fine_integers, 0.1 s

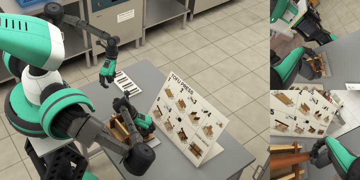R 374 -187 153, 0 1 -100, 81 -59 0, 28, tips 16 26 124, 24 67 125, 6 71 125, -10 43 56, -22 42 51. L 372 123 244, 24 -7 -97, 92 34 21, 56, tips 15 -11 124, 24 -82 125, 6 -83 125, -10 -40 66, -22 -40 59. Base. Camera -219 -974 1409, 40 59 -70, 83 -56 1
37364,-18718,15312,-27980,-14166,-62,2815,1551,2552,12355,2388,6660,12469,613,7075,12536,-996,4333,5586,-2203,4201,5070,37190,12343,24434,16731,23684,1249,5592,1515,-1137,12442,2370,-8200,12504,633,-8258,12511,-1021,-4030,6597,-2156,-3967,5859,0,0,0

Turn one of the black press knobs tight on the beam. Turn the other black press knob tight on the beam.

37200,-18996,15345,-28036,-14059,26,1285,2317,4272,11851,2209,5968,12309,544,6026,12183,-1016,4317,5567,-2136,4126,5125,37105,12917,25132,16284,23841,1385,5603,1495,-1151,12443,2352,-8252,12499,602,-8311,12516,-1023,-4032,6619,-2098,-3975,5893,-11,5,-1
